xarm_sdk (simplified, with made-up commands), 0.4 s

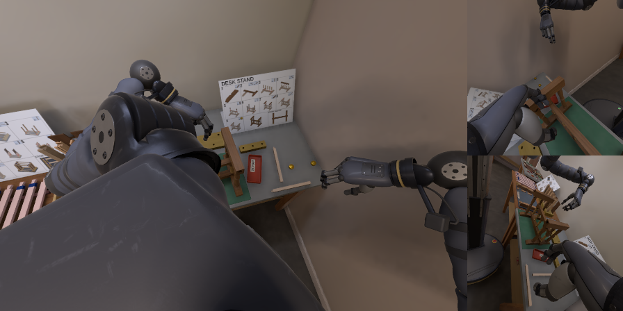R 420 1 326, -1 3 -100, -51 86 3, 47, tips 15 16 124, 23 78 125, 6 78 125, -10 40 66, -21 39 59. L 185 399 327, -16 -25 -96, -81 58 -2, 48, tips 15 -15 124, 24 -77 125, 6 -78 126, -10 -40 66, -21 -39 60. Base. Head 54 61. Camera 89 53 802, 28 39 -88, 81 -59 0
right.set_servo_cartesian([420.4, 1.1, 326.2, 178.4, 0.1, -149.3])
right.set_gripper_position(416)
right.move_thumb(14.8, 15.7, 124.3)
right.move_index(23.4, 77.6, 125.1)
right.move_middle(5.7, 77.6, 125.3)
right.move_ring(-10.3, 40.2, 65.8)
right.move_little(-21.3, 39.1, 59.4)
left.set_servo_cartesian([185.3, 399.2, 326.9, -179.0, -17.1, -125.8])
left.set_gripper_position(421)
left.move_thumb(15.2, -15.3, 124.4)
left.move_index(23.6, -77.5, 125.4)
left.move_middle(6.3, -78.2, 125.7)
left.move_ring(-9.6, -40.3, 65.8)
left.move_little(-21.2, -38.6, 59.8)
base.move(0.0, 0.0, 0.0)
head.move(53.8, 61.2)

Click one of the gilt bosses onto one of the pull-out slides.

right.set_servo_cartesian([420.4, 1.2, 326.2, 178.4, 0.1, -149.3])
right.set_gripper_position(415)
right.move_thumb(15.5, 15.3, 124.3)
right.move_middle(5.3, 78.0, 125.3)
right.move_ring(-10.4, 40.1, 65.9)
right.move_little(-21.6, 39.1, 58.7)
left.set_servo_cartesian([196.1, 406.3, 331.1, -179.0, -18.5, -121.7])
left.set_gripper_position(323)
left.move_thumb(15.7, -26.0, 122.9)
left.move_index(23.1, -72.3, 124.9)
left.move_middle(6.3, -72.0, 124.2)
left.move_ring(-9.7, -40.2, 65.3)
left.move_little(-21.1, -39.1, 58.9)
